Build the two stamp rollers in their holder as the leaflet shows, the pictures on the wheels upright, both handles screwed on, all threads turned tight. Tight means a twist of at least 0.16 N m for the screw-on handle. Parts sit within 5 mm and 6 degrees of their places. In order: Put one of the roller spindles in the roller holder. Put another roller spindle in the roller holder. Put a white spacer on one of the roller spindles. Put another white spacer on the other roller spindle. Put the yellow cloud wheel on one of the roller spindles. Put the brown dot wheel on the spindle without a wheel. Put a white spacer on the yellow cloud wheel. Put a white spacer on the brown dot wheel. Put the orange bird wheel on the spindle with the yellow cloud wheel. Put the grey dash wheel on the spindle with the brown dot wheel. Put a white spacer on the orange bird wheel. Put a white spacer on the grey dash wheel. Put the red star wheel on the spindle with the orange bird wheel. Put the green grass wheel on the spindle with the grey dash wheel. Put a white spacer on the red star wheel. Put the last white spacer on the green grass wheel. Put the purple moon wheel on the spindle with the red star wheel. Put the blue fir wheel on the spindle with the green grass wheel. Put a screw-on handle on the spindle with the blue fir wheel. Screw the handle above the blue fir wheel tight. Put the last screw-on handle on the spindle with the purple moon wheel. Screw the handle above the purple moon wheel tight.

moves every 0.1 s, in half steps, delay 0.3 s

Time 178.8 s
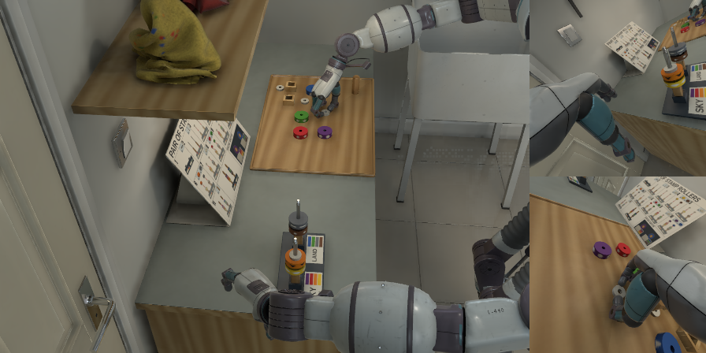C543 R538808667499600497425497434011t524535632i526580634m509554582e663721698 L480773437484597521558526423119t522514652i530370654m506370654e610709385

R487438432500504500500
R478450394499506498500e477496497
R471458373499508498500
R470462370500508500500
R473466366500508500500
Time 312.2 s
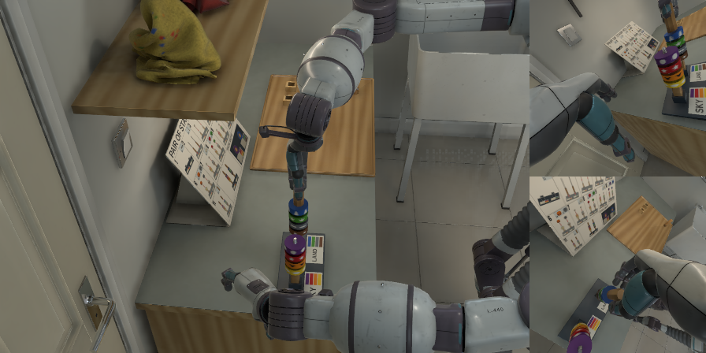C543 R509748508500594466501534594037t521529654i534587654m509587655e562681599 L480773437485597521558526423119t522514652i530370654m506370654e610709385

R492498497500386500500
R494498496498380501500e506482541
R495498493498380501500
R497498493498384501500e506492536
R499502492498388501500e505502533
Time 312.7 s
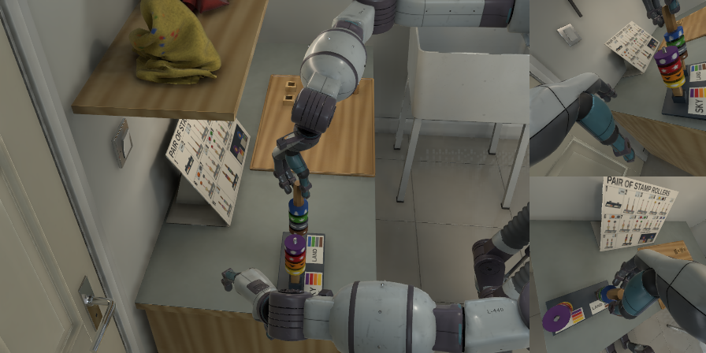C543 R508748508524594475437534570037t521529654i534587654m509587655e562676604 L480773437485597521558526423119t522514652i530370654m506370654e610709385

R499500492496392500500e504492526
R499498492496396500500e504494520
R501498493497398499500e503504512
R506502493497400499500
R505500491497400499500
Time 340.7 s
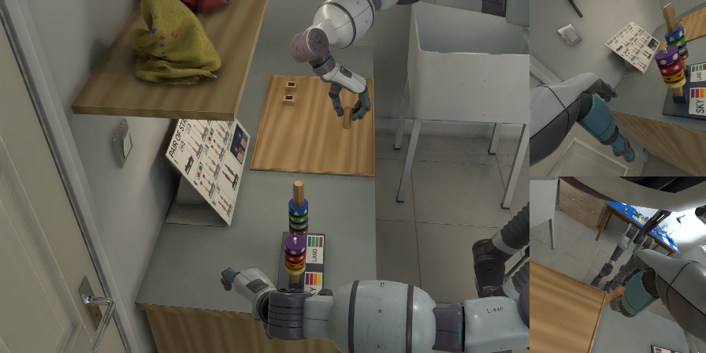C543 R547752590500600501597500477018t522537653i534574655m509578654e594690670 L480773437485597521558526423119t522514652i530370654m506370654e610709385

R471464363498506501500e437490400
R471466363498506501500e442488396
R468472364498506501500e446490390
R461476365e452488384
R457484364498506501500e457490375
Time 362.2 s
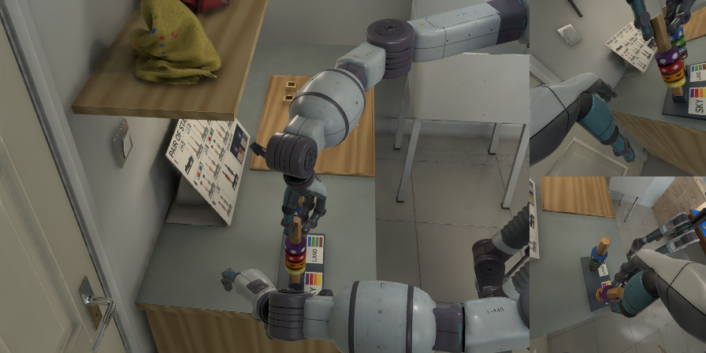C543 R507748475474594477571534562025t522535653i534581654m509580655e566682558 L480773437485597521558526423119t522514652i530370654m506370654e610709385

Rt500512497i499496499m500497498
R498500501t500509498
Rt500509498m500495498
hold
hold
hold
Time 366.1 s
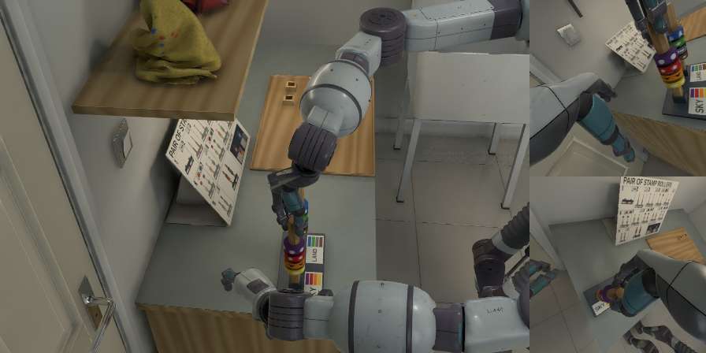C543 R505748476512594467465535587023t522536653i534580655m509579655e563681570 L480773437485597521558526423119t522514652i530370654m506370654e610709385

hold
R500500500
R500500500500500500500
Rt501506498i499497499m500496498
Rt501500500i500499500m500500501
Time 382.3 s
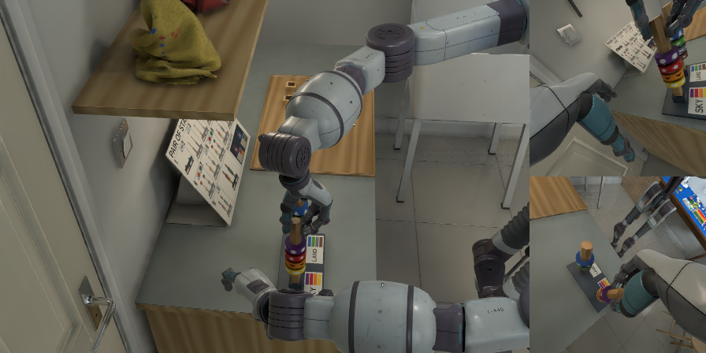C543 R506748475467594492591534523022t521536653i534578654m508579654e566684557 L480773437485597521558526423119t522514652i530370654m506370654e610709385

R496500495498614501500e485486554
R494502496498612501500
R492500497497610503500e488492559
R492502497497606503500
R492502501498602501500
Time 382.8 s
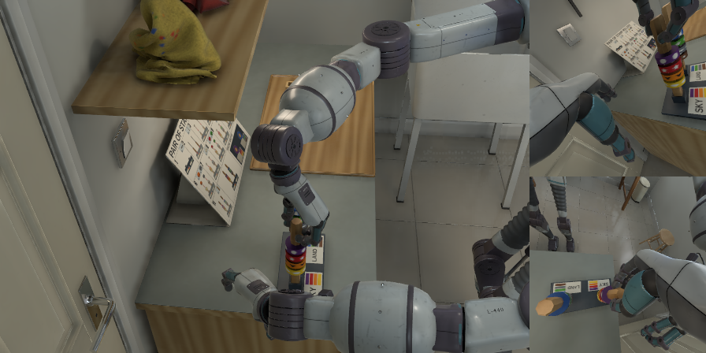C543 R506748474476594525566535434022t521536653i534578654m508579654e565685562 L480773437485597521558526423119t522514652i530370654m506370654e610709385

R492502501498600501500
R492502501499600503500
R493502503499600503500
R495502504499598503500e496498532
R494502507501596502500
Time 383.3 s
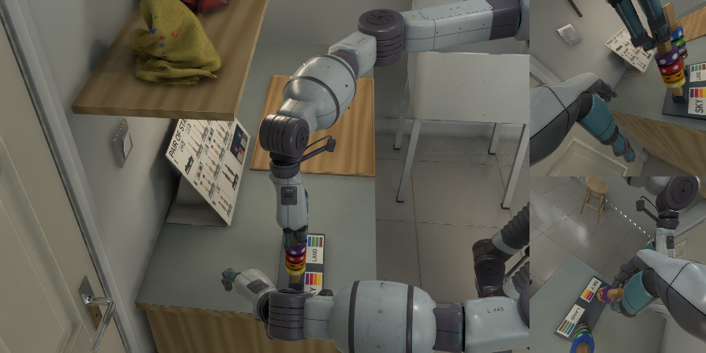C543 R506748474505594534487535407022t521536653i534578654m508579654e563683574 L480773437485597521558526423119t522514652i530370654m506370654e610709385

R496502506500598500500
R497502508501600502500
R499502507501602502500
R499502509502604499500
R501502508502608499500e502490478
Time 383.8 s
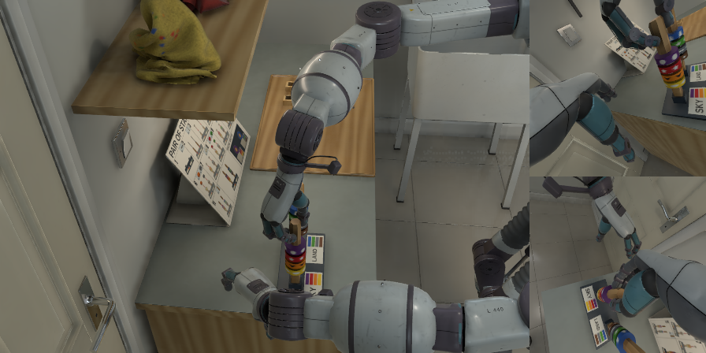C543 R505748475529594517420534450022t521536653i534578654m508579654e562681581 L480773437485597521558526423119t522514652i530370654m506370654e610709385

R501502508502612499500e502490469
R503502507503614501500e504496462
R505502507502618499500e503506455
R509500505502620499500e505512450
R509500505504620498500e508518447
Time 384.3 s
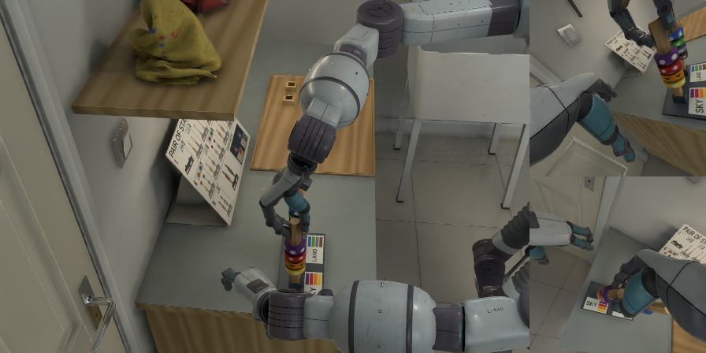C543 R505748475531594486413534536022t521536653i534578654m508579654e562679579 L480773437485597521558526423119t522514652i530370654m506370654e610709385

R510500502503614497500e511520448
R509502501501594497500e510520457
R506500500502568499500e509514468
R504502500502536499500
hold
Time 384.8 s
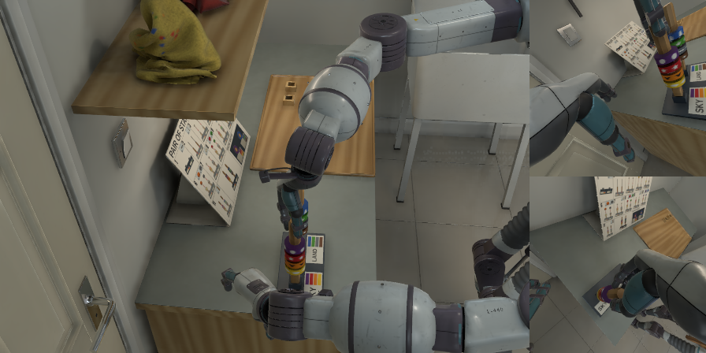C543 R505748476505594466486535593022t521536653i534578654m508579654e563683568 L480773437485597521558526423119t522514652i530370654m506370654e610709385

R500500500
hold
Rt501509498i499496499m500496499
Rt500503500i500499500m500499500
Rt500499500i500501500m500501500
hold
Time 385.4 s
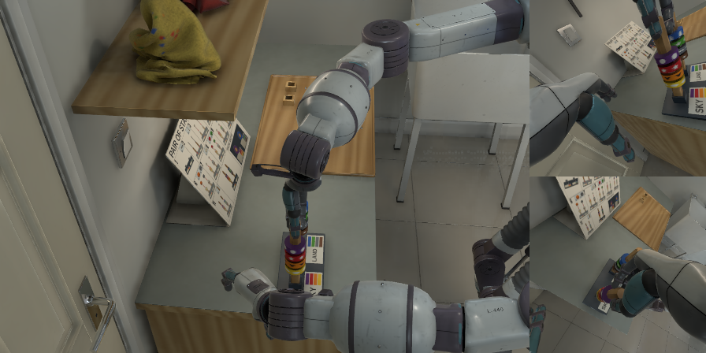C543 R506748476497594467507534594023t520535653i534579655m508579654e564685564 L480773437485597521558526423119t522514652i530370654m506370654e610709385

R500500500t500499500i500501500m500501500
Rt500499500i500501500m500502500
Rt500497500i500504500m500504500
Rt501495500i500507500m500506500
Ri500506500
Ri500503500m501503500
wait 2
R500500500500494500500
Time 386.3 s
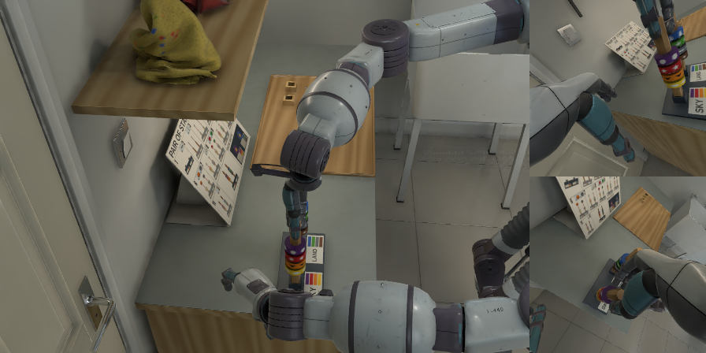C543 R506748476497594466507534594035t521530653i534586655m508585654e564685564 L480773437485597521558526423119t522514652i530370654m506370654e610709385

R497500499500474500500
R496502500500452500500
R494502500500430500500e493484529
R494500500500416500500
R493498499500410500500
R494498496498408501500e495484539
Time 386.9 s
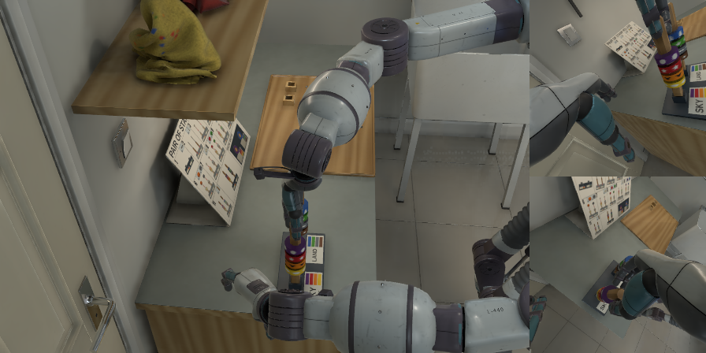C543 R506748475503594466491534594037t521529653i534587655m509586654e564684565 L480773437485597521558526423119t522514652i530370654m506370654e610709385

R496500495498408501500
R498498494498408501500
R498500494499410498500e496494532
R497500493497410499500
R497498493498410501500
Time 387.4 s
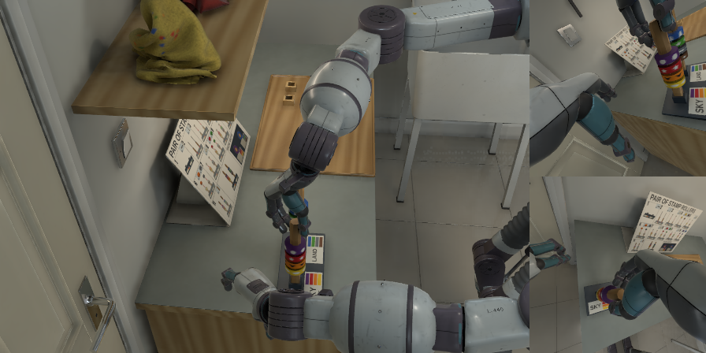C543 R505748475526594479428533560037t521529653i534587655m509586654e562680574 L480772437485597521558526423119t522514652i530370654m506370654e610709385

R500500494498410501500e499506524
R501498493497408499500
R502498495497412499500
R502502495497424499500e500512506
R500502496498440501500
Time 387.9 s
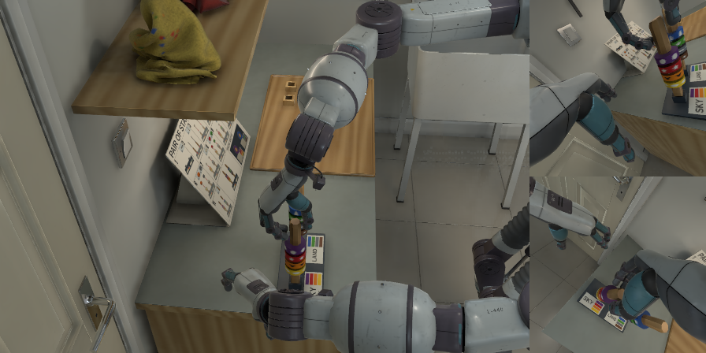C543 R505749475534594505406534490037t521529653i534587655m509586654e562680580 L480773437485597521558526423119t522514652i530370654m506370654e610709385

R499498498498466501500
R502500499499488498500
hold
hold
Rt500503500i500498500m500499500
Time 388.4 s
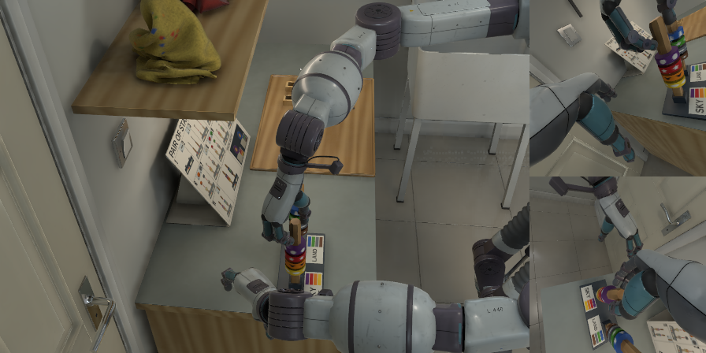C543 R505748474525594523428534439037t521529653i534587655m509586654e562682581 L480773437485597521558526423119t522514652i530370654m506370654e610709385

Rt500507500i500494500m500495500
Rt500510500i500491500m500492500
Rt500505500m500490500
Rt500504500i500495500m500495500
Rt501506498i499498499m500499499
Rt502517495i499495498m499496497
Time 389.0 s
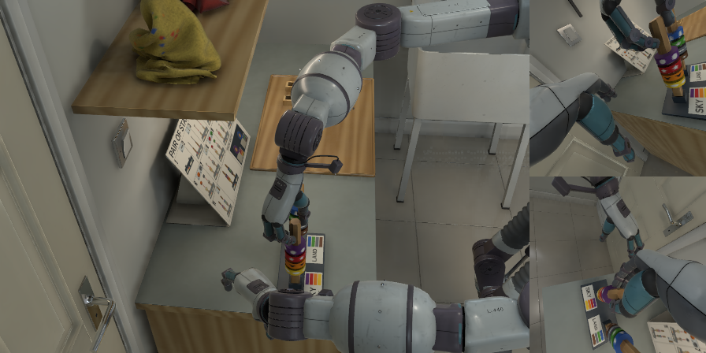C543 R505748474526594522429534439027t521535653i534581655m509582654e562682581 L480773437485597521558526423119t522514652i530370654m506370654e610709385

Rt502520494i498493498m499493497
Ri499492498m499491497
R500502500i499491497m500490496
Rt502518495
hold
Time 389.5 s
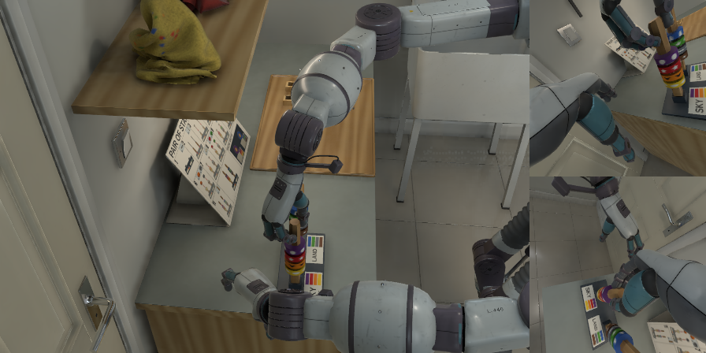C543 R505748474526594522429534439022t521537653i534579654m509582654e562682581 L480773437485597521558526423119t522514652i530370654m506370654e610709385

Ri498492498
Rt502519494m500489496
R500500500500504500500t502520494
R499500503500524500500t502522493i498490497m499488496
R500502504502548499500t502524492i498489497m499487495
R498502505501572497500e498486496
R498502505501584497500
R499502507502590499500
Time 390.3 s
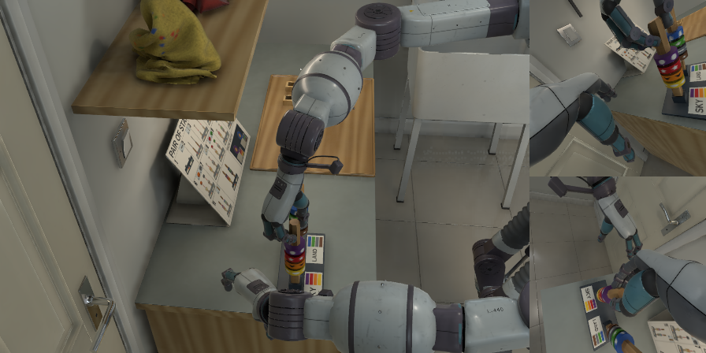C543 R505748474526594520425533443022t521537653i534578654m509581654e562682581 L480773437485597521558526423119t522514652i530370654m506370654e610709385

R502502506502590499500e501490482
R502502506502590499500
R502502506501588497500
R504502505501576497500e504502472
R503502503501564497500
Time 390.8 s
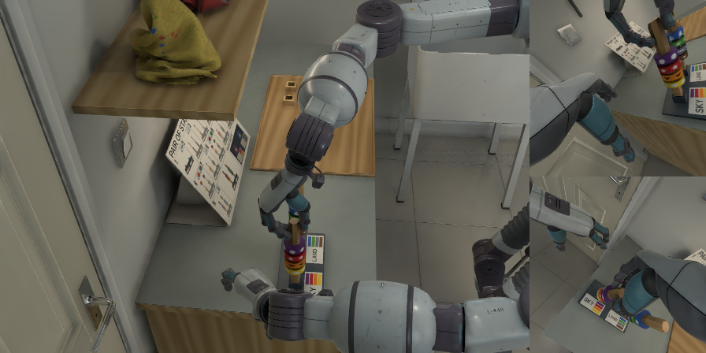C543 R505748475533594497406533506021t521538653i534578654m508581654e562680580 L480773437485597521558526423119t522514652i530370654m506370654e610709385

R503502501501550497500
R504502500501540497500
R504502500499534498500
R504502500499532498500e503502486
R503502501499534498500
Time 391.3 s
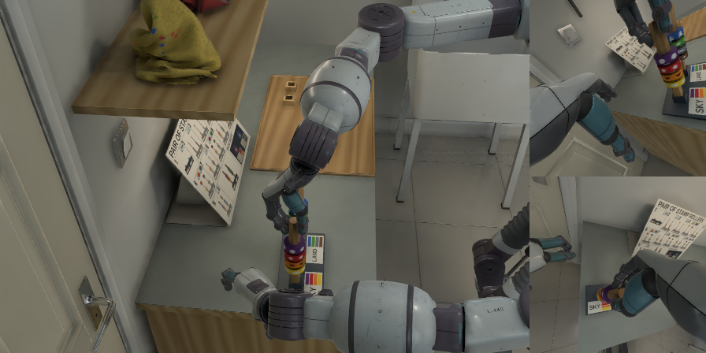C543 R505749476525594478428534561021t521538653i534578654m508581654e562680574 L480773437485597521558526423119t522514652i530370654m506370654e610709385

R504502498499530498500
R504502498499518498500
hold
R499502498499502498500
hold
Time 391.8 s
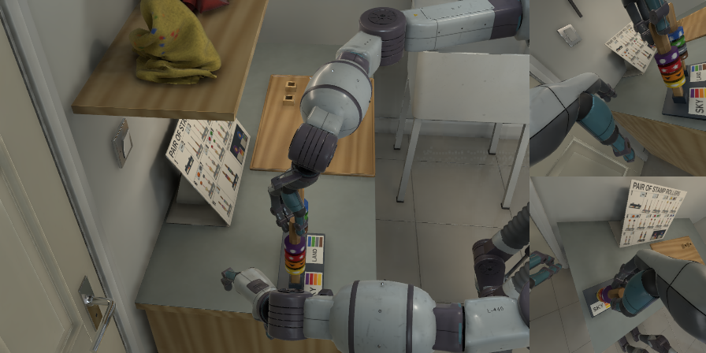C543 R505749476518594471449534579021t520538653i534578654m508581654e563681571 L480773437485597521558526423119t522514652i530370654m506370654e610709386

hold
Rt502517495i499492497m500490496
R500500500t501505499i500498499m500497499
Rt500499500i500501500m500501500
R500500500
Rt500499500i499501500m500501500
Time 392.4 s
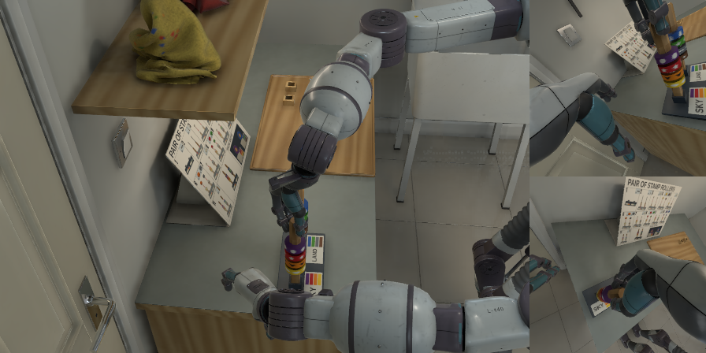C543 R505749476517594471452533581022t520537653i534578654m508581654e563681570 L480773437485597521558526423119t522514652i530370654m506370654e610709386

Ri500501500m500502500
Rt500497500i500504500m500504500
Rt501494500i500508500m500506500
Rt501494500m500504500
Ri500504500m501501500
R500500500503494501500
R501504497509474505500
R501506493515452511500
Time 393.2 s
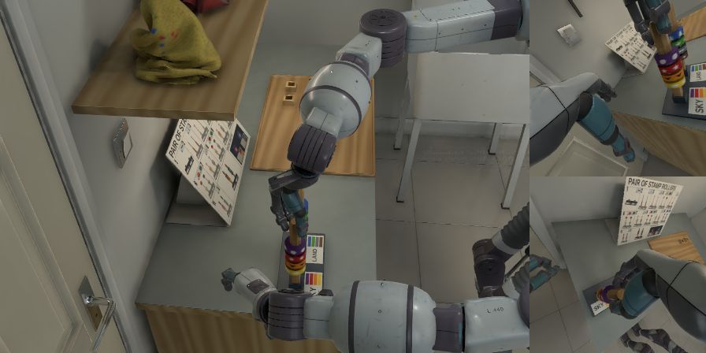C543 R505749476517594471452534581036t521531653i534586654m508588654e563681570 L480773437485597521558526423119t522514652i530370654m506370654e610709386

R501508491518436518500e498498510
R503508492518430523500e495518526
R505510496515428526500e496532543
R506508498511428526500e497538555
R504506500507428523500e500546567
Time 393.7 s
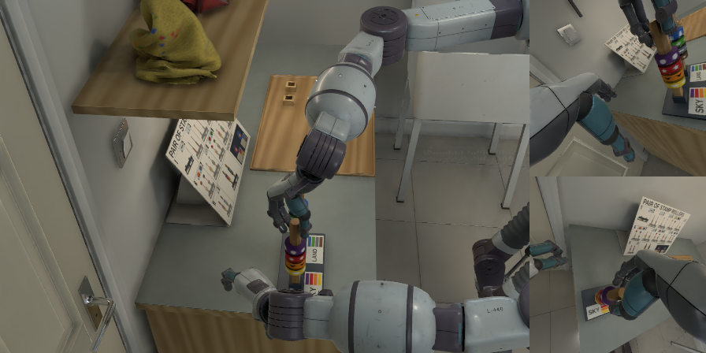C543 R505749475517597485429523566037t521529653i534587654m509587654e563680570 L480773437485597521558526423119t522514652i530370654m506370654e610709385

R506508500502428516500e500546574
R502504499499432509500
R500500500497442503500
R500500500498466501500
hold
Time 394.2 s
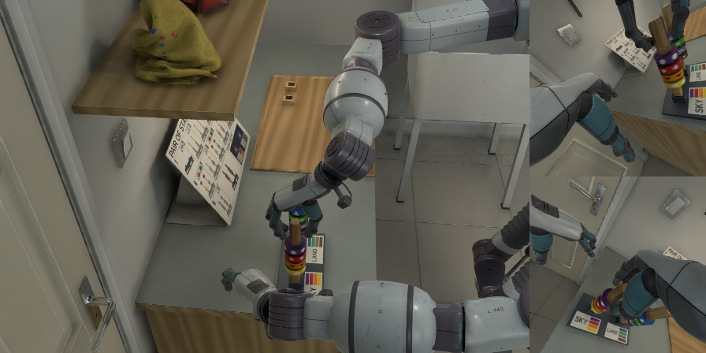C543 R506752475501600501401501511037t521529653i534587654m509587654e562689584 L480773437485597521558526423119t522514652i530370654m506370654e610709385

R500500500
hold
hold
hold
R500500500499518498500t500502500i500498500m500498500
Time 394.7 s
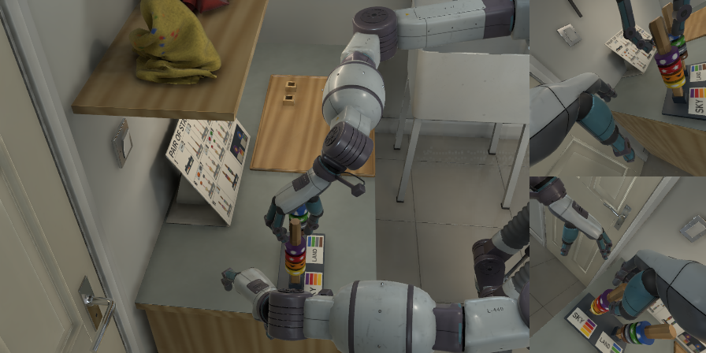C543 R506752475499600501401499484037t521529653i534587654m509587654e562690591 L480773437485597521558526423119t522514652i530370654m506370654e610709385

R500500500500536500500t500506500i500495500m500494500e500500468
R501502497500546500500t500509500i500492500m500491500
R499502498501544502500t500510500i500490500m500490500
R500502500500530500500t500503500i500495500m500495500
R500500500t500498500m499500500
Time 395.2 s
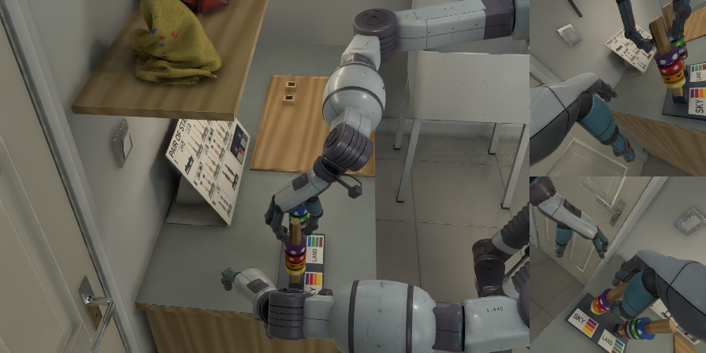C543 R506752475500600500400500496034t521531653i534585654m509585654e562691589 L480773437485597521558526423119t522514652i530370654m506370654e610709385

Rt502508498i499497499m499496498
Rt503519494i498493497m499492496
Rt503522493i498491497m500490496
Rt502516495i499492497m500493497
Rm500492497
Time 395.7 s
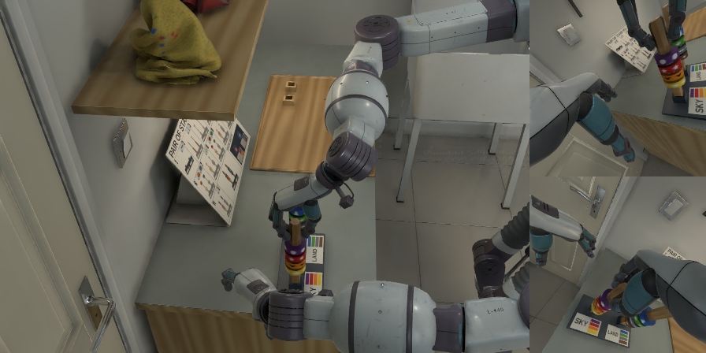C543 R506752475500600499401500517022t521536653i534578655m509578655e563692583 L480773437485597521558526423119t522514652i530370654m506370654e610709385

R502498499500502500500
R500498500500514500500
R500498500500524500500e501496471
R501500497500532500500t502517495i498491498
R499498498502532499500t502520494i498490497m499490496
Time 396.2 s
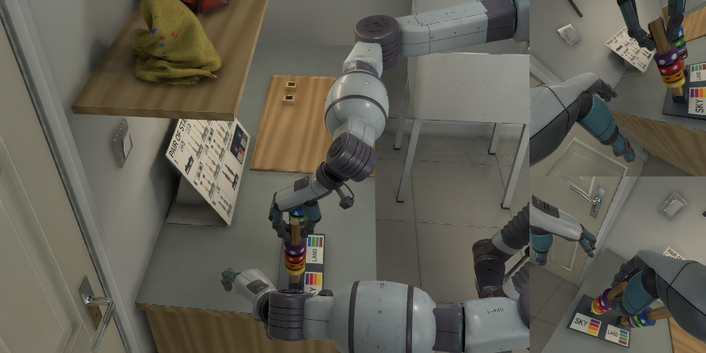C543 R506752475500600500401500517018t521539652i534578654m509577654e563692583 L480773437485597521558526423119t522514652i530370654m506370654e610709385

R500500500502532499500t502521493i498489497
R500498500503532501500t503523492i498488496m499489495
R500498500501534502500m500489496
R500498500500534500500e505502461
R500498500500532500500t503520494i498490497m500490496
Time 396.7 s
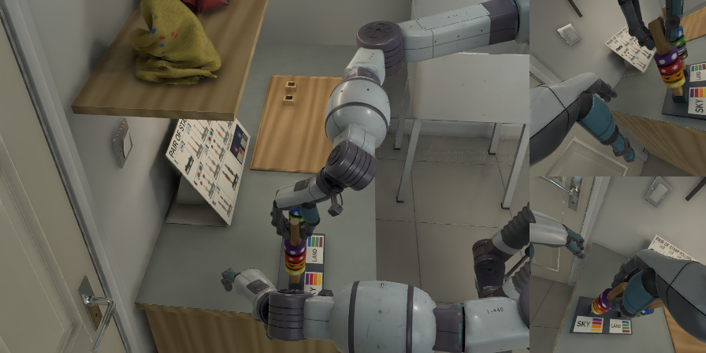C543 R506752475500600500409500541018t521539652i534578654m508577654e564692575 L480773437485597521558526423119t522514652i530370654m506370654e610709385

R500498500502530499500t503521493i498489497
R500500500502520499500t503523492i498488496m499489495
hold
hold
hold
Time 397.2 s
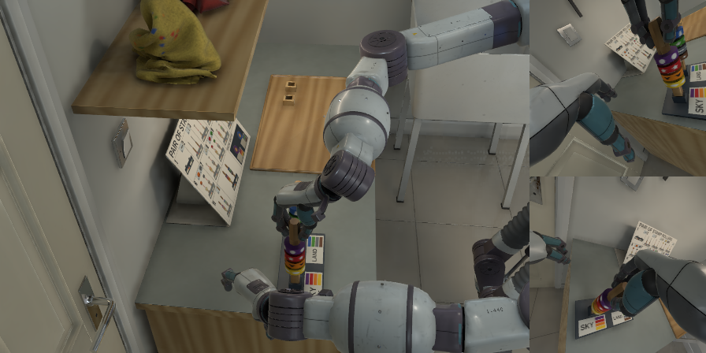C543 R506752475500600500424500565018t521539652i534578654m509577654e565694566 L480773437485597521558526423119t522514652i530370654m506370654e610709385

R502498499t502512497i499494498m500494498
Rt500499500i500499500m500499500
Ri500501500m500501500
R500498500
Rt500500499i500501500m500501500
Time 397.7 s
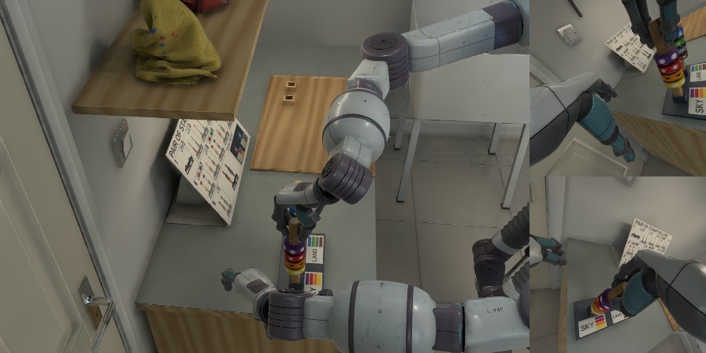C543 R506752475500600500427500568018t521539652i534578654m508576654e566694564 L480773437485597521558526423119t522514652i530370654m506370654e610709385

Ri500501500m500501500
Rt500496500i500505500m500506500
Rt500491501i499510500m500511500
Rt501488501i500511500m501512500
Rt501492501i500507500
hold
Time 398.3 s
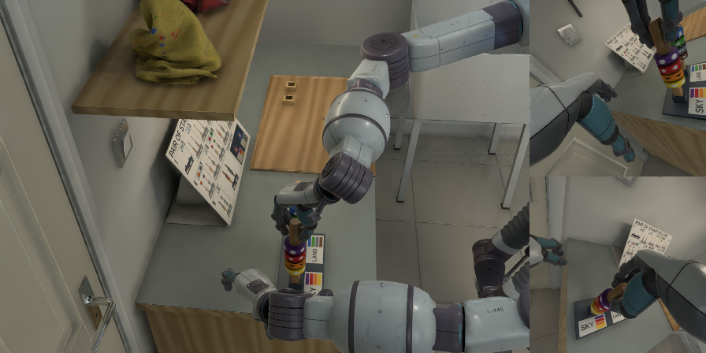C543 R506752475500600500427500568026t520535652i534582654m508581654e566694564 L480773437485597521558526423119t522514652i530370654m506370654e610709385

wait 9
Rt500504500i500497500m500497500
R500498500i500499500m500499500
Rt501512498i499495499m500496499
Rt500502500i500498500m500498500
Rt500504499i500498500m500498500
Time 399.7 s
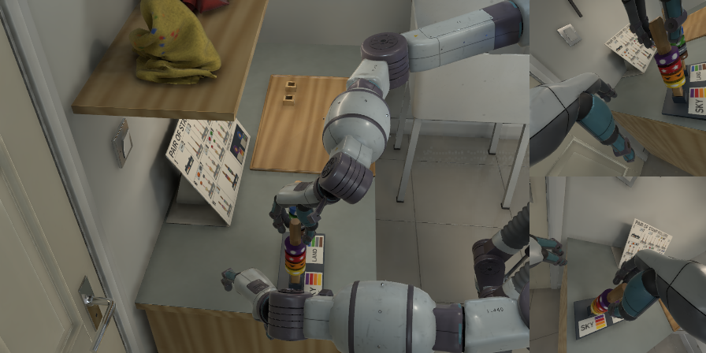C543 R506752475500600500427500568043t521527653i534590654m509590654e566694564 L480773437485597521558526423119t522514652i530370654m506370654e610709385

Rt500509498i500496499m500495499
R498500501497488499500t500498500i500501500m500501500
R498498501496466495500t500495501i500500501m500500501
R497498503494442490500i500502501e486488571
R497494503492422486500
